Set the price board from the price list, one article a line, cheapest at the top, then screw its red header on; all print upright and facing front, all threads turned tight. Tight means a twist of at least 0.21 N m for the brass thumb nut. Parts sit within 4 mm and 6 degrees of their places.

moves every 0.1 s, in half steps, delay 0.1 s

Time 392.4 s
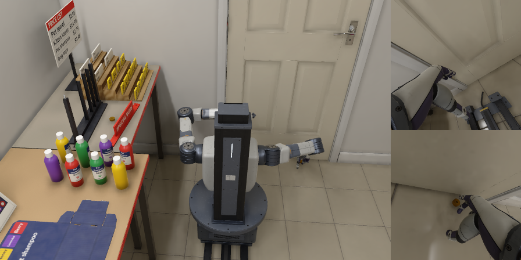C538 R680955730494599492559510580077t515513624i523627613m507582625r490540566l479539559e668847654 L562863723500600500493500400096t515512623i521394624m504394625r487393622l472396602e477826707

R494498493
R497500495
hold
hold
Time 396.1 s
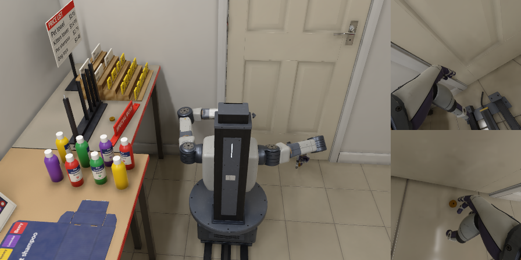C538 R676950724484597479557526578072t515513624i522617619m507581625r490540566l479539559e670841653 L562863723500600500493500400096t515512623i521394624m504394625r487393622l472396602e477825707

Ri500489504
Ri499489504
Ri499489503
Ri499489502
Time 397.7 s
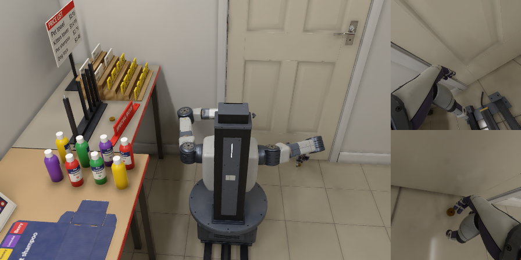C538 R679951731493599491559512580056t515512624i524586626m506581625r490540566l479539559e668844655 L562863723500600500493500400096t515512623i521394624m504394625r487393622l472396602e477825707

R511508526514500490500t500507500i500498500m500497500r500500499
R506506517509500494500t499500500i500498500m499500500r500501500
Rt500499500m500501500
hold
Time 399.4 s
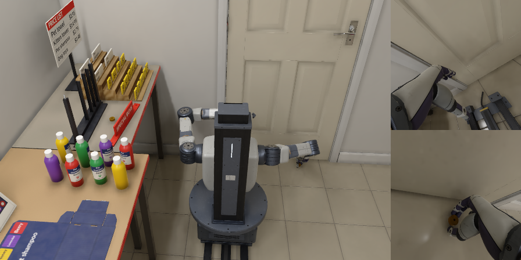C538 R682960737500600500560500580030t515521625i524565626m506567625r490541566l479539559e664854658 L562863723500600500493500400096t515512623i521394624m504394625r487393622l472396602e477825707

Rt500507500i500493500m500495500
Rt500505500i500498500m500495500
Rt500502499i500499499m500495500
Rt500509498i499494498m500498499
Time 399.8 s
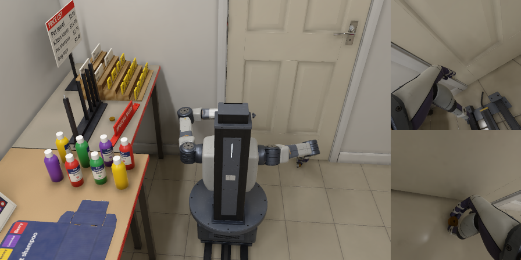C538 R682959737500600501560500580022t515524625i524560627m506561626r490541566l479539559e664853658 L562863723500600500493500400096t515512623i521394624m504394625r487393622l472396602e477825707

Rt501519495i498488497m500494497r500500498l500500498
Rt502528492i497485495m499490495r500500497
Rt503530490i497484494m499489494l501500497
Rm499488494r500500497
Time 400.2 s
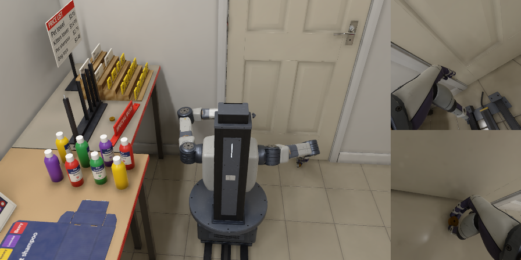C538 R682960737500600501560500580019t514526625i524559626m506560625r490541564l478540558e664854658 L562863723500600500493500400096t515512623i521394624m504394625r487393622l472396602e477825707

Rl502499497
Ri497488496
hold
hold
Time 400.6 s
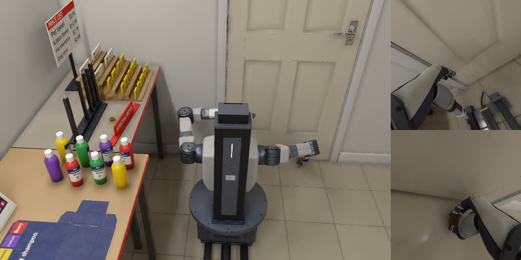C538 R682960737500600501560499580017t514527625i525558626m505560625r490540562l480539555e664854658 L562863723500600500493500400096t515512623i521394624m504394625r487393622l472396602e477825707

hold
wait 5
R492482494
R483460484e527462477
R470436462
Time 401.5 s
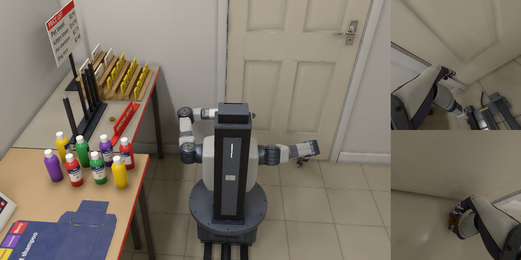C538 R681959736500600500559500580017t515528624i526559626m505561625r490540561l480539554e664853657 L562863723500600500493500400096t515512623i521394624m504394625r487393622l472396602e477825707

R452428442
R443424430
R441422428
R441424428
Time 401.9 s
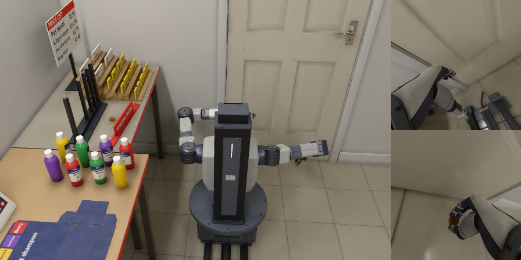C538 R673946726500600501560499580017t515528624i526559627m505561625r490540561l480539554e673843645 L562863723500600500493500400096t515512623i521394624m504394625r487393622l472396602e477826707

R441424428
R441424428
R441424430
R441424428
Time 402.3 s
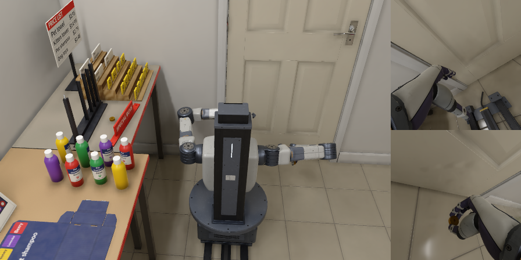C538 R662931712500600501560499580017t515528624i526559627m505561625r490540561l480539554e679836630 L562863723500600500493500400096t515512623i521394624m504394625r487393622l472396602e477826707

R443428430
R450438438
R461452452
R477472473
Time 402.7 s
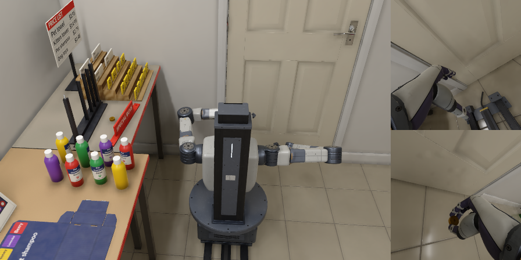C538 R651916698500600501560499580017t515528624i526559627m505561625r490540561l480539554e680831617 L562863723500600500493500400096t515512623i521394624m504394625r487393622l472396602e477826707

R491488490
hold
hold
hold
R500498500 L500496500
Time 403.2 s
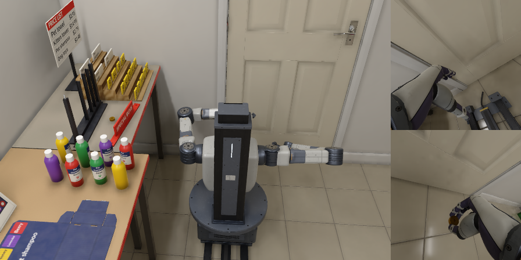C538 R648913695500600501559500580017t515528624i526559627m505561625r490540561l480539554e680830614 L562863723500600500493500400096t515512623i521394624m504394625r487393622l472396602e477826707

R500490500e500488502 L500490500e500490500
R500482500e500480502 L500482500e500480500
R500474500e500472502 L500476500e500474500
R500470500e500468502 L500470500e500468500
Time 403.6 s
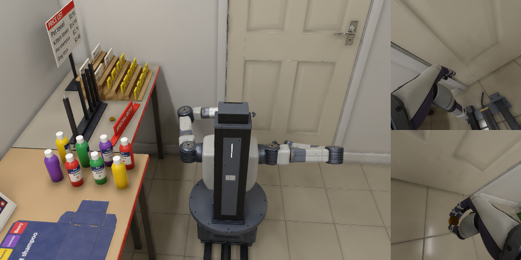C538 R648910695500600500560500580017t515528624i526559627m505561625r490540561l480539554e680828614 L562861723500600500493500400096t515512623i521394624m504394625r487393622l472396602e478824707

R500460500e500460502 L500460500e500460500
R500454500e500454500 L500454500e500454500
R500448500e500452498 L500448500e500450500
R500442500e501452496 L500442500e500448500
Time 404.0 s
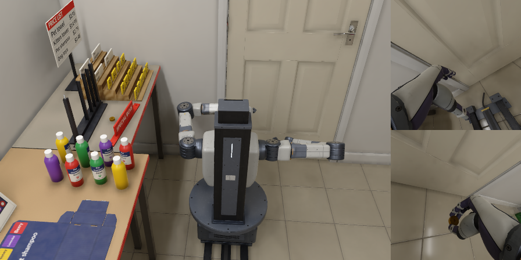C538 R648902695500600501559500580017t515528624i526559627m505561625r490540561l480539554e680821615 L562853723500600500493500400096t515512623i521394624m504394625r487393622l472396602e478816707

R500444500e501452496 L500444500e500450500
R500448500e500452498 L500448500e500452500
R500454500e500454500 L500454500e500454500
R500454500e500454500 L500456500e500454500
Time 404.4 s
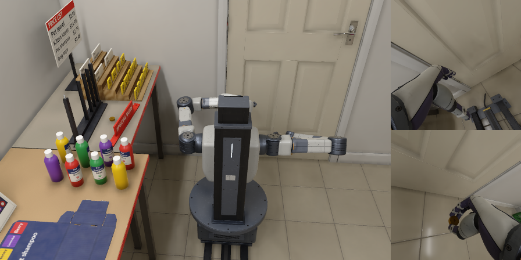C538 R648891695500600500560500580017t515528624i526559627m505561625r490540561l480539554e680811614 L562842723500600500493500400096t515512623i521394624m504394625r487393622l472396602e478806707

R500454500e500454500 L500456500e500454500
R500454500e500454500 L500454500e500454500
R500456500e500454502 L500456500e500456500
R500454500e500454502 L500454500e500454500
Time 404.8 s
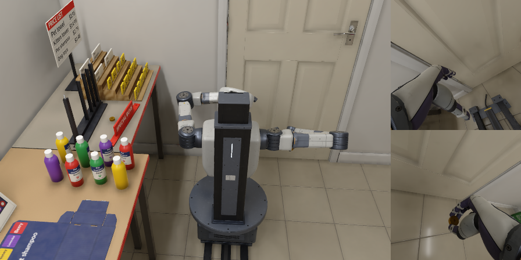C538 R648882695500600500560500580017t515528624i526559627m505561625r490540561l480539554e680802614 L562833723500600500493500400096t515512623i521394624m504394625r487393622l472396602e478797707

R500452500e500454500 L500454500e500452500
R500454500e500454500 L500454500e500454500
R500454500e500454500 L500452500e500454500
R500454500e500454502 L500454500e500454500
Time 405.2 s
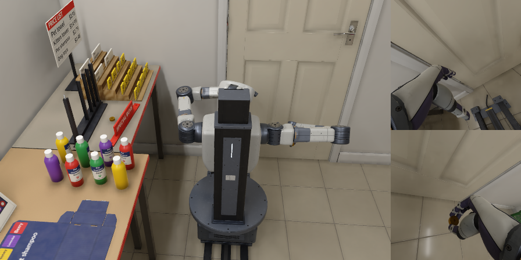C538 R648873695500600500560500580017t515528624i526559627m505561625r490540561l480539554e680793614 L562823723500600500493500400096t515512623i521394624m504394625r487393622l472396602e478788707

R500456500e500454502 L500456500e500454500
R500454500e500454500 L500454500e500454500
R500454500e500454500 L500454500e500454500
R500452500e500454500 L500452500e500454500
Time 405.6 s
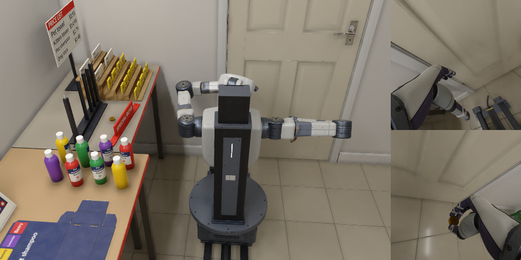C538 R648864695500600500559500580017t515528624i526559627m505561625r490540561l480539554e680784614 L562814723500600500493500400096t515512623i521394624m504394625r487393622l472396602e478778707

R500454500e500454500 L500454500e500454500
R500456500e500456502 L500456500e500456500
R500456500e500456500 L500456500e500454500
R500456500e500456500 L500456500e500454500
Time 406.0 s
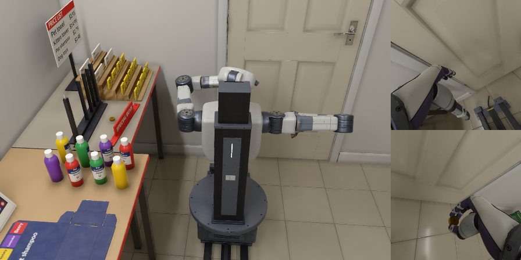C538 R648855695500600500560500580017t515528624i526559627m505561625r490540561l480539554e680774614 L562805723500600500493500400096t515512623i521394624m504394625r487393622l472396602e478769707

R500456500e500456500 L500458500e500456500
R500456500e500456500 L500458500e500458500
R500454500e500454500 L500454500e500456500
R500454500e500454500 L500452500e500454500
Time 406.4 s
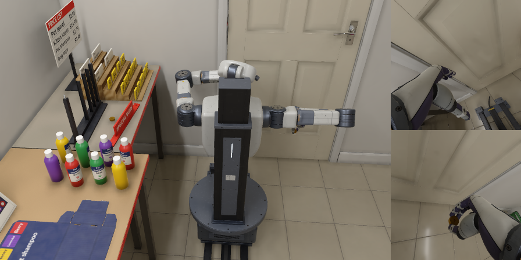C538 R648846695500600500559500580017t515528624i526559627m505561625r490540561l480539554e680766614 L562796723500600500493500400096t515512623i521394624m504394625r487393622l472396602e478761707

R500456500e500454500 L500456500e500454500
R500456500e500454500 L500456500e500454500
R500454500e500454500 L500454500e500454500
R500454500e500454500 L500454500e500456500
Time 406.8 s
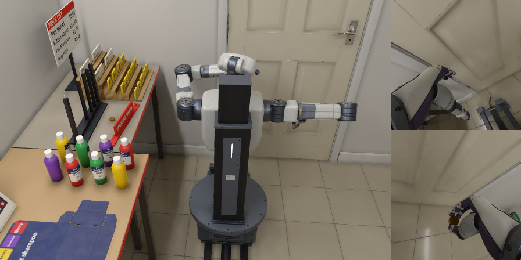C538 R648837695500600500559500580017t515528624i526559627m505561625r490540561l480539554e680757614 L562787723500600500493500400096t515512623i521394624m504394625r487393622l472396602e478751707

R500452500e500454500 L500454500e500454500
R500452500e500454500 L500454500e500454500
R500452500e500454500 L500454500e500454500
R500458500e500454502 L500456500e500456500
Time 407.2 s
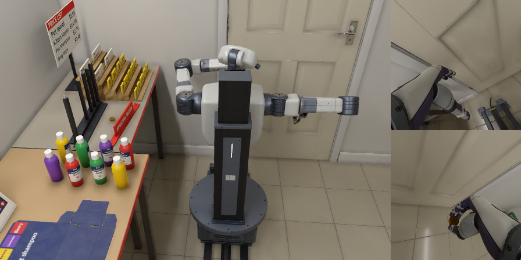C538 R648827695500600500560500580017t515528624i526559627m505561625r490540561l480539554e680747614 L562778723500600500493500400096t515512623i521394624m504394625r487393622l472396602e478742707

R500464500e499454504 L500462500e500458500
R500472500e500462506 L500472500e500464500
R500478500e501472504 L500480500e500474500
R500484500e500484500 L500486500
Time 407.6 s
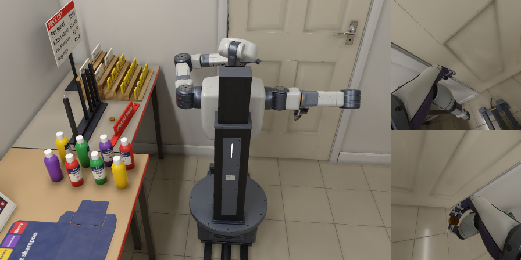C538 R648821695500600500559500580017t515528624i526559627m505561625r490540561l480539554e680739615 L562771723500600500493500400096t515512623i521394624m504394625r487393622l472396602e478734707

R500492500
hold
hold
R500496500 L500496500
R500492500 L500492500
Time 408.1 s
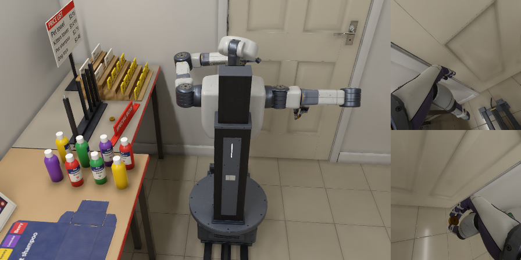C538 R648819695500600500559500580017t515528624i526559627m505561625r490540561l480539554e680737615 L562770723500600500493500400096t515512623i521394624m504394625r487393622l472396602e478732707

R500484500e500486500 L500486500e500486500
R500478500e500476502 L500478500e500476500
R500470500e500466502 L500470500e500468500
R500464500e500464502 L500464500e500464500
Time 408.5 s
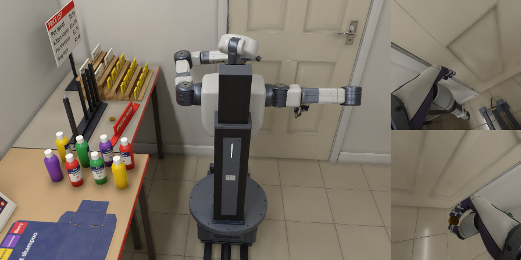C538 R648816695500600500560500580017t515528624i526559627m505561625r490540561l480539554e680734614 L562767723500600500493500400096t515512623i521394624m504394625r487393622l472396602e478730707

R500456500e500458500 L500456500e500458500
R500450500e500454498 L500450500e500452500
R500444500e501452496 L500444498e500448500
R500444500e501452496 L500444500e500450500
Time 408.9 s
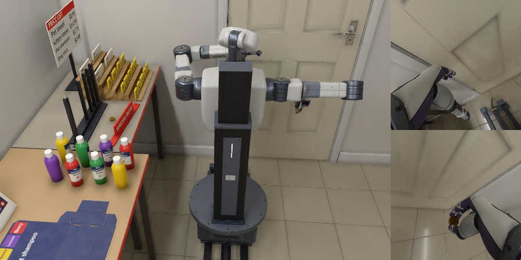C538 R648807695500600500559500580017t515528624i526559627m505561625r490540561l480539554e680726614 L562758724500600500493500400096t515512623i521394624m504394625r487393622l472396602e478722707

R500448500e500452498 L500448500e500450500
R500452500e500452500 L500454500e500452500
R500452500e500452500 L500452500e500452500
R500452500e500454500 L500452500e500454500
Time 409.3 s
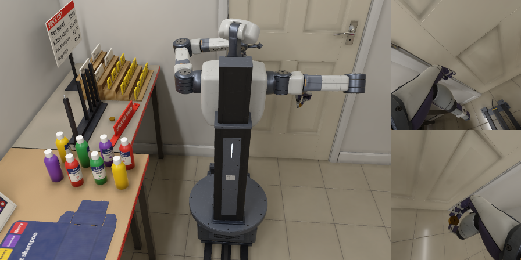C538 R648797695500600500560500580017t515528624i526559627m505561625r490540561l480539554e680717614 L562747723500600500493500400096t515512623i521394624m504394625r487393622l472396602e478711707

R500452500e500454500 L500452500e500454500
R500454500e500454502 L500456500e500454500
R500456500e500454502 L500454500e500454500
R500452500e500454500 L500452500e500452500
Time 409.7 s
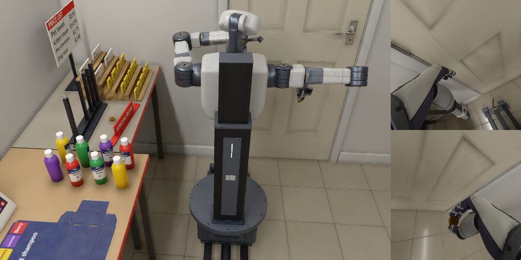C538 R648787695500600500560500580017t515528624i526559627m505561625r490540561l480539554e680707614 L562738723500600500493500400096t515512623i521394624m504394625r487393622l472396602e478702707

R500454500e500454500 L500454500e500454500
R500456500e500454500 L500456500e500454500
R500454500e500454500 L500454500e500454500
R500454500e500454500 L500454500e500454500
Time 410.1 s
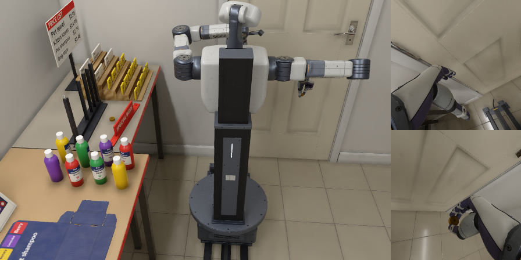C538 R648778695500600500559500580017t515528624i526559627m505561625r490540561l480539554e680698614 L562729723500600500493500400096t515512623i521394624m504394625r487393622l472396602e478693707

R500454500e500454500 L500454500e500454500
R500454500e500454500 L500454500e500454500
R500454500e500454500 L500454500e500454500
R500456500e500454500 L500456500e500456500
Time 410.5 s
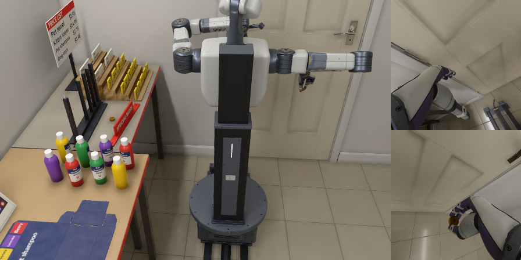C538 R648769695500600500559500580017t515528624i526559627m505561625r490540561l480539554e680689614 L562720723500600500493500400096t515512623i521394624m504394625r487393622l472396602e478684707

R500454500e500454500 L500454500e500454500
R500454500e500454500 L500454500e500454500
R500452500e500454500 L500454500e500454500
R500452500e500454500 L500452500e500454500
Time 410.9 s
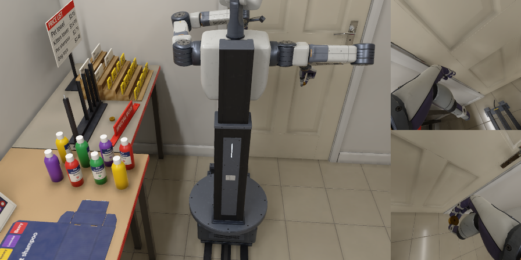C538 R648760695500600500559500580017t515528624i526559627m505561625r490540561l480539554e680680614 L562711723500600500493500400096t515512623i521394624m504394625r487393622l472396602e478675707

R500454500e500454500 L500456500e500456500
R500456500e500454500 L500456500e500454500
R500452500e500454500 L500454500e500452500
R500454500e500454500 L500452500e500452500
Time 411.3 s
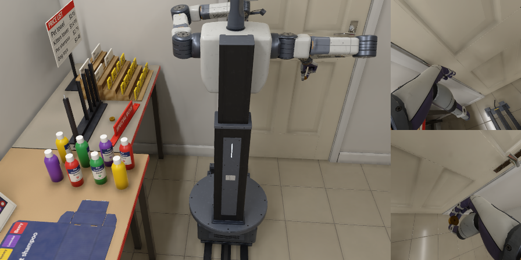C538 R648751695500600500560500580017t515528624i526559627m505561625r490540561l480539554e680671614 L562702724500600500493500400096t515512623i521394624m504394625r487393622l472396602e478666707

R500454500e500454500 L500454500e500454500
R500456500e500454500 L500456500e500456500
R500452500e500454500 L500454500e500454500
R500452500e500454500 L500452500e500454500
